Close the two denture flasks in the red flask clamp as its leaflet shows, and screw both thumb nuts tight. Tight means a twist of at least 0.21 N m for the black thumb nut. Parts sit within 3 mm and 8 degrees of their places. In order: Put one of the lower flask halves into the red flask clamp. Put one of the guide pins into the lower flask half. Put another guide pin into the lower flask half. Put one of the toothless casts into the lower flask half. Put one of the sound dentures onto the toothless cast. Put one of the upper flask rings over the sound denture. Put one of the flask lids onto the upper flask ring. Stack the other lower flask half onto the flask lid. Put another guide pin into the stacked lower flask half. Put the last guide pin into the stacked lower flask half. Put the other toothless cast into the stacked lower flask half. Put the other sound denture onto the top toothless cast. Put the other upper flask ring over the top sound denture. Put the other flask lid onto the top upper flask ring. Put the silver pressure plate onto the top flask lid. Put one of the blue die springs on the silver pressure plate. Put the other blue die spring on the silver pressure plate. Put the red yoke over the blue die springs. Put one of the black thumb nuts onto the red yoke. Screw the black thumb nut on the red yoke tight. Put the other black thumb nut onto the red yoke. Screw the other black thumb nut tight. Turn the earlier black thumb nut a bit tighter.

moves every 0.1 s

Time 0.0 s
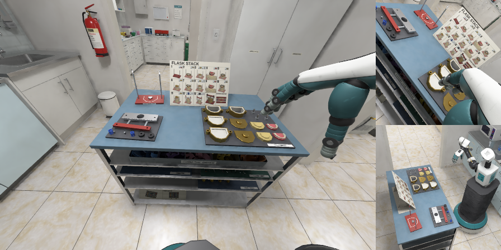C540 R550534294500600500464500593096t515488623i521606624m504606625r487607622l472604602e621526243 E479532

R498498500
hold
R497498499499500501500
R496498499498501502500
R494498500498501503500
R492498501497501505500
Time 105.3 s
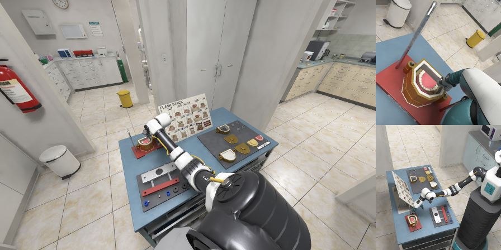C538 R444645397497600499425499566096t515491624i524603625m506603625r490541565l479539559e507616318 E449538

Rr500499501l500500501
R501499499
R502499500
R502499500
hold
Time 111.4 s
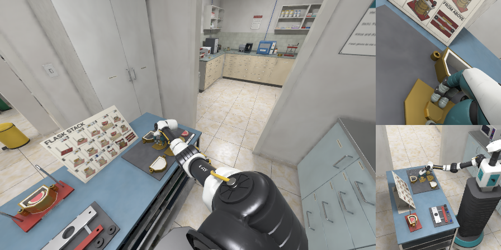C538 R449667410500600500413500549027t515525625i524567626m506566625r490540566l478539560e501604327 E449538

Rt500505500i500494500m500495500
Rt500500499i500494500m500495500
Rt500502500i500499500m500499500
Rt501510498i499497499m500496498r500500499l500500499
Rt502519495i499494498m500494497r500500497l501500497
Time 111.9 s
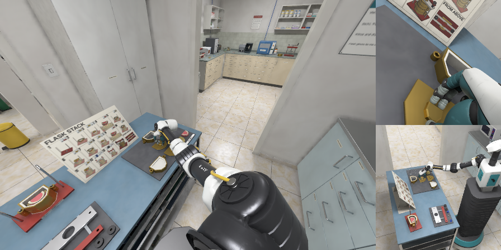C538 R449667410500600500413500549023t515525625i524564626m506563626r490540566l478539560e501604327 E449538

Rt502524493i499490497m500491496
Rm500490496r500500497l501501497
Ri498489496r500500497l501500497
Rt502522493m499489496r500500497l500500498
Rr500500497l500500498
hold
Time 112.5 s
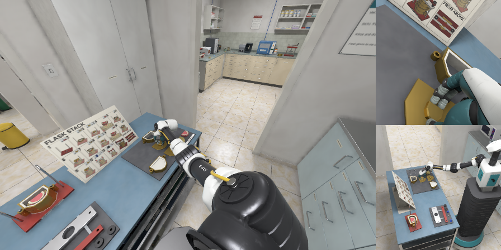C538 R449667410500600500413500549021t515527624i523563625m506563625r490540560l479540554e501604327 E449538

Rr500501497l500501498
hold
R501498498
R501494498r500501498l500501498
R500488497
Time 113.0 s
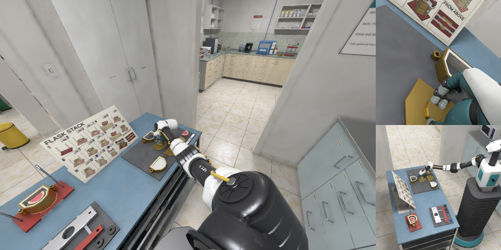C538 R449666409501600499413501549021t515527624i523563625m506563626r490541557l478541552e502604327 E449538

R499481496501501500500
R495476489501504500500r499502499
R489473478500508500500
R482473468500512501500
R477476461500514501500
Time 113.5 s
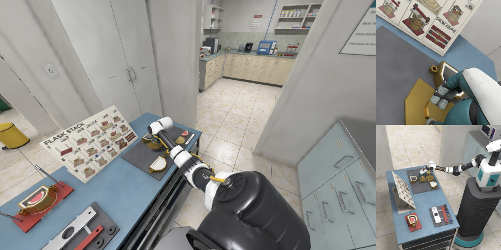C538 R443654399500600500421500561021t515527624i523563625m506563626r490543556l478542551e506613320 E449538

R476480458500515500500
R476481459500516500500
R478483463499515500500
R483486470499511500500
R489491480500507500500
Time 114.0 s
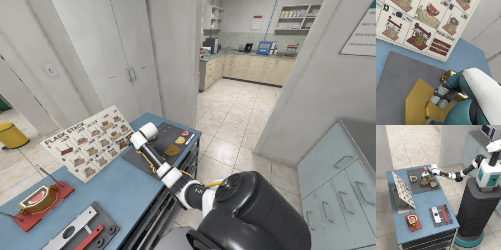C538 R434647382499600500437500578021t515527624i523563625m506563626r490543556l478542551e497622304 E449538

R495495491
hold
hold
hold
hold
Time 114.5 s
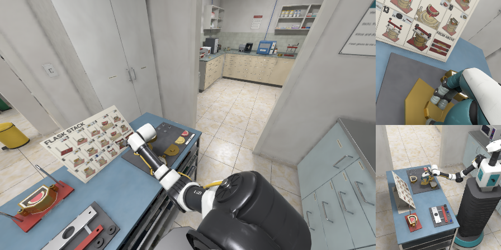C538 R432647380500600500439500579021t515527624i523563625m506563626r490543556l478542551e496622302 E449538

R499497497
hold
hold
hold
B500501503
B502506513
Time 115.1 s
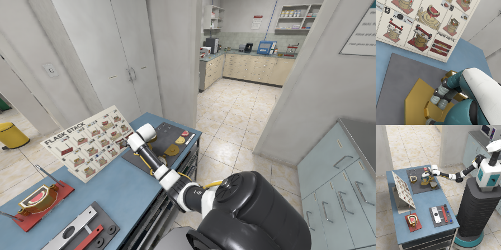C538 R432647380499600500439500579021t515527624i523563625m506563626r490543556l478542551e495622302 E449538

B504512528
B505518542
B506523554
B507527563
R500497499 B507530570
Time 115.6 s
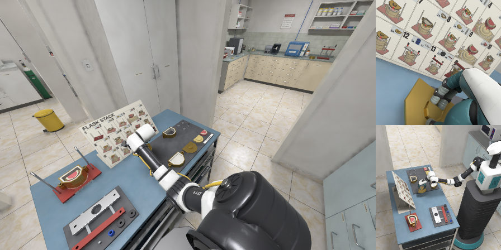C538 R431647379500600500439500579021t515527624i523563625m506563626r490543556l478542551e495622301 E449538

B507531572
B507531571
B507529568
B506526562
Rt501522493i499490497m499489495 B505522552
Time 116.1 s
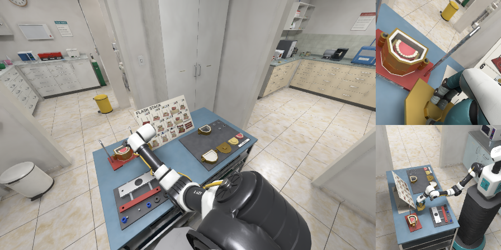C538 R432647380500600500439500579021t515527624i523563625m506563626r490543556l478542551e496622302 E449538

B504517540
B503511526
B502505512
hold
R501498500500500500500
